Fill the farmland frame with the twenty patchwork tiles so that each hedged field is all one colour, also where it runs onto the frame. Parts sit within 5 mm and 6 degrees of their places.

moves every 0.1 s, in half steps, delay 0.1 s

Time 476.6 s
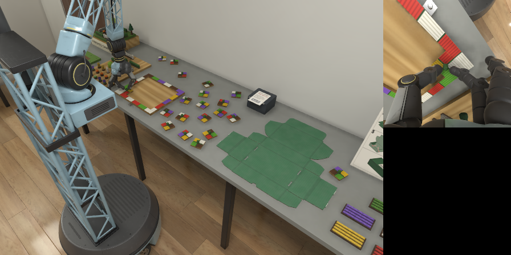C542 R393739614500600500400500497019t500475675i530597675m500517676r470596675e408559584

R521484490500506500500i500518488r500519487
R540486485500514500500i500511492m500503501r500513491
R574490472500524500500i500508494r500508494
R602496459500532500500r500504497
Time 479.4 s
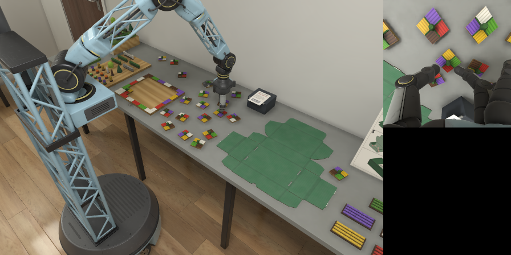C542 R536735559500600500499500600033t500471675i530624657m500527678r470623659e476576518

hold
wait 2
R498510502t500502500m500496500r500502498
R497522505t500504501m500495500
R495530507m500495500
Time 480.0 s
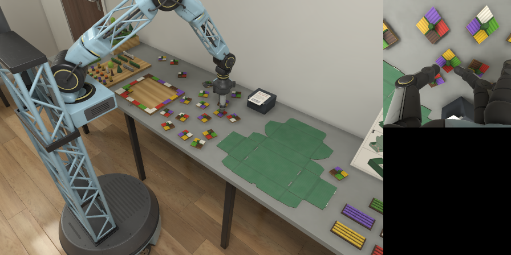C542 R536736559500600500499500600031t500471675i530624657m500525678r470623659e476576519

R497530505t500504500m500495500
R498524502t500505500m500495500
R500518500t500506500m500495500
Rm500495500
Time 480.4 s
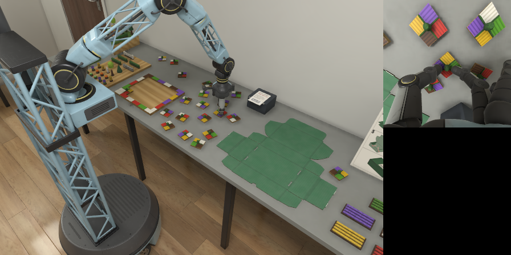C542 R535742560500600500499500600022t500475676i530624657m500520678r470622659e478580520

Rt500505500m500495500
Rt500505500m500495500
Rt500506500m500499500
R498502500t500501499m500498499
R498498500t500503498i500498501m500493497r500501499
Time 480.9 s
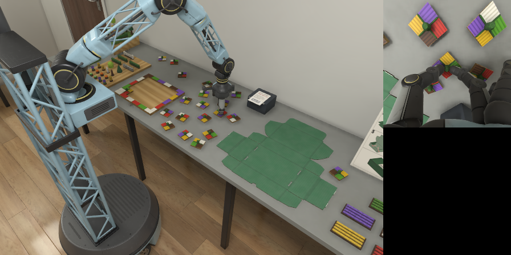C542 R535742560500600500499500600011t500481676i530624657m500516679r470622659e478580521

R498490500t500505497i500494505m500488495r500498502
R496478501t500508497i500493506m500487495r500493505
R483462507500494500500i500492506r500491507
R465450519500488500500i500492506r500492506
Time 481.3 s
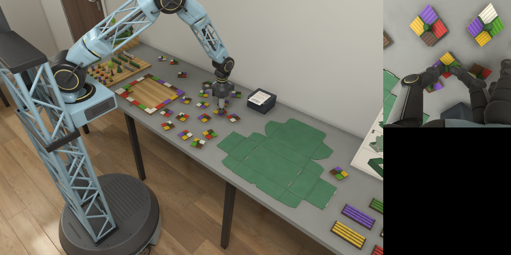C542 R535740560500600500499500600010t500481676i530620661m500514678r470619662e477579520

R435458534500478500500i500492506m500489496r500496503
R409478547500468500500i500492505
R390494554500460502500i500492505e468468524
R383498560500458502500i500492505r500499500e467472530
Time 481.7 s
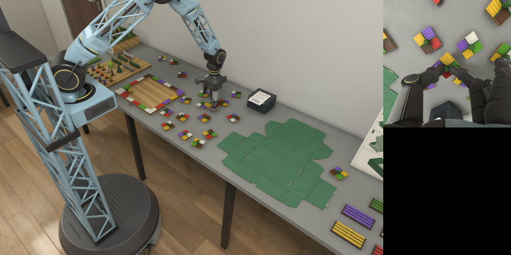C542 R525733565500600500488500599009t500482676i530611667m500514678r470608670e471570523

R381498560500458500500i500492505r500499500e464472539
R377500561500458500500i500492504e462474548
R379500560500456500500i500495502r500495503
R379500560500456502500i500497501r500493504
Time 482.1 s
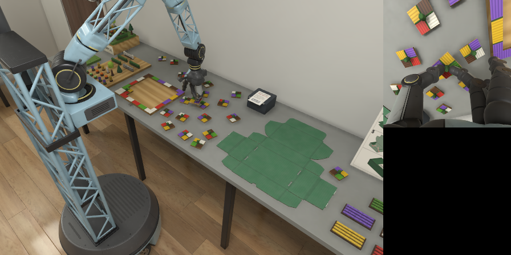C542 R498733578501600500455500589009t500482676i530600674m500514678r470607670e463564531

R379500560500458502500i500497501
R379500560500458502500
R379500560500458500500r500497501
R379498560500458500500
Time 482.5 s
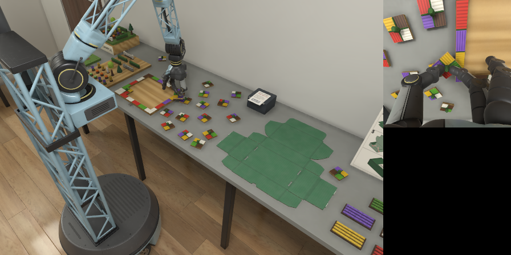C542 R473733591500600500430500571009t500482676i530596676m500514678r470601674e454560543

R379500560498458502500r500497501
R381500560498456502500r500496501
R381500560500456502500
R379500560502458500500
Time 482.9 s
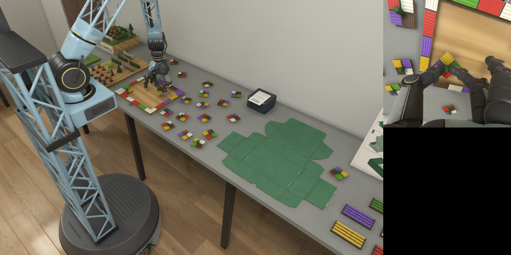C542 R448733603500600500411500547009t500482676i530595676m500514678r470597675e443558556

R379500560500458500500
R381500560500458502500
R386502557500460502500
R397506551500464502500
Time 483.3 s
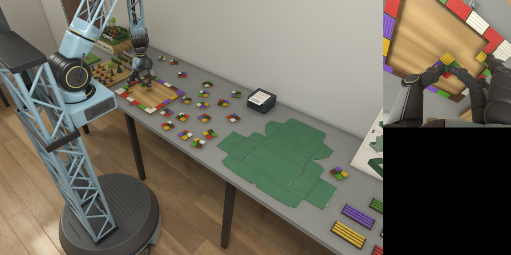C542 R422733616500600500402500517009t500482676i530595676m500514678r470594676e431558568

R422514540500472500500
R450518527500482500500
R475516511500490502500
R491510504
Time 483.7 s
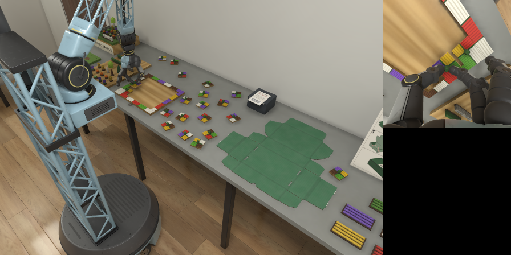C542 R405735624501600500400501497009t500482676i530595676m500514678r470595676e424562578

R500504500
hold
hold
R502500500
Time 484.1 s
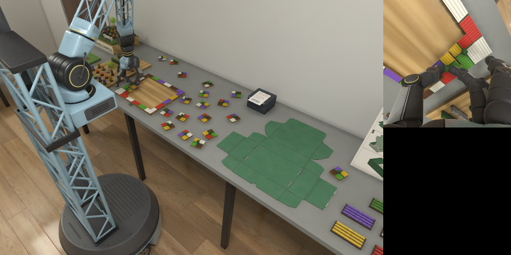C542 R404737625500600500400500495009t500482676i530595676m500514678r470595676e424563579

hold
hold
R502504500
R502508500
R502512500
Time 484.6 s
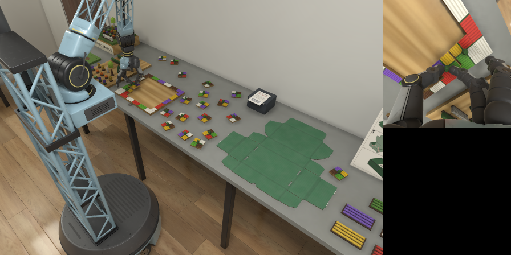C542 R404737625500600500400500495009t500482676i530595676m500514678r470595676e424563579

R500516500
R500516500
R498514500
R496508499
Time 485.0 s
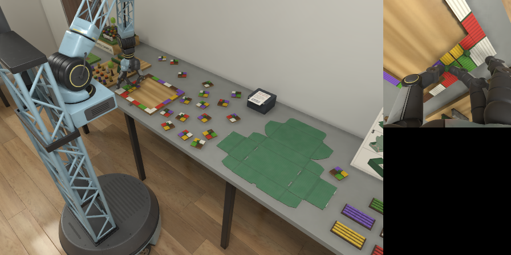C542 R405740625500600500400500495009t500482676i530595676m500514678r470595676e424565582

R491504497
hold
R496502501
R498502500500500500500
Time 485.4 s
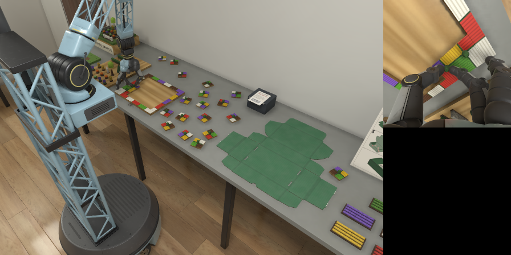C542 R403741625500600500400500495009t500482675i530595676m500514678r470595676e422566583

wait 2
Rt500505498m500492497
Rt500502499m500497499
R498500500t500499500m500501500
hold
R500498500t500499500m500501500
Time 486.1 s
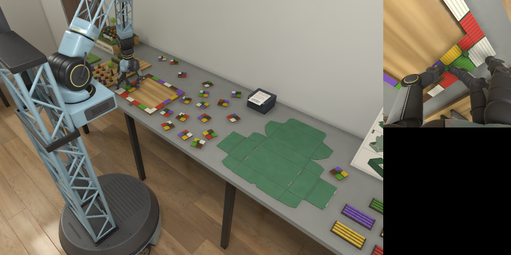C542 R403741625500600500400500495011t500481676i530595676m500515678r470595676e422565583

R500494500t500499500m500501500
R500488500t500497500i500502499m500504500r500502499
R500482500t500493500i500511494m500508500r500511495
R500480498t500490500i500517491m500511500r500516491
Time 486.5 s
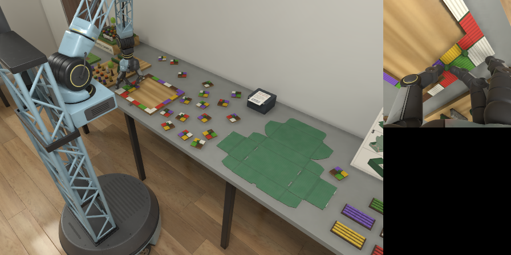C542 R403740625500600500400500495014t500479676i530595676m500517678r470595676e422565582

R503484495t500492500i500517490r500520488
R516484485t500496500i500515490r500518488
R531484470500498500500i500513490r500514490
R558490447500496500500
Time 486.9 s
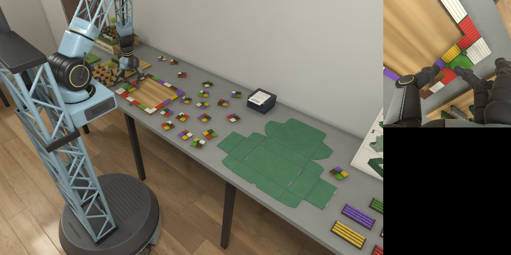C542 R404736624500600500400500495033t500471676i530614665m500527678r470616664e423562579

R578496427500496500500i500506495r500504497
R594500412500496500500r500502498
R601500407500494500500
R603500404500494500500
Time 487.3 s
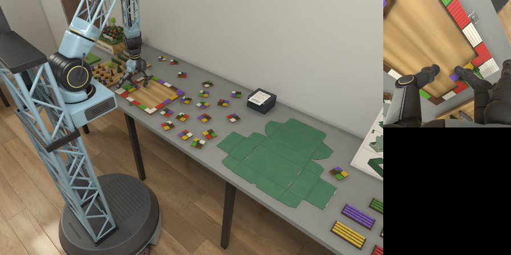C542 R419735610500600500400500492034t500470676i530624658m500527678r470624658e431558569

R601500407500494500500
R599500407500494500500
R597500407498496500500e550494426
R599500407498496500500e533492437
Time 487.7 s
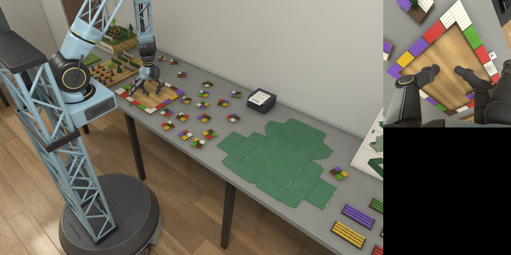C542 R440735591500600501401500487034t500470676i530624657m500527678r470624657e444556553

R599498407500494498500e524492443
R601500407500494498500e524494441
R601500407500496500500e528498440
R596500412500496500500e526502442
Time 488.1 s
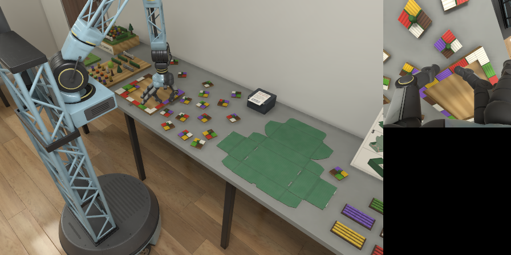C542 R461735571500600501401500483034t500470676i530624657m500527678r470624657e451555538

R589498419500494498500e528504440
R570500435
R549500455
R526502475498498500500
